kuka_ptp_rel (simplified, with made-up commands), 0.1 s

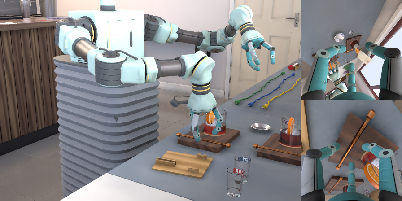R joints 78 22 -82 82 115 -100 -8, 549 -59 807, -2 17 -98, -14 97 18, 61, tips 0 -40 147, 32 19 147, -33 19 147. L joints 59 61 -35 110 -136 98 49, 562 326 989, 58 -28 -77, 68 68 27, 60, tips 0 44 146, 21 -12 147, -38 -23 147. Torso joints 288. Base. Camera 1202 -1074 1249, -63 72 -27, 75 66 0

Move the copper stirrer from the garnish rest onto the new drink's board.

R: PTP_REL {A1 1.48, A2 1.74, A3 0.94, A4 1.90, A5 2.69, A6 -0.36, A7 0.38}
R: GRIP(74.7)
L: GRIP(60.0)
